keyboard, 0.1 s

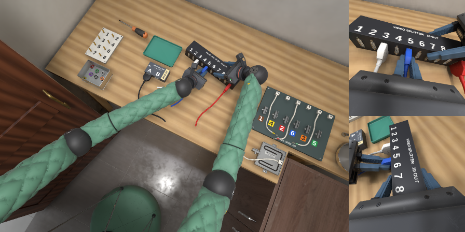R 245 932 501, -58 64 50, 65 0 76, 72. L 157 946 494, 56 50 66, 76 0 -65, 14. Camera 977, 1 97 26, 100 -1 0

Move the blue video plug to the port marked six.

R> x10 L> a2 s3 x14
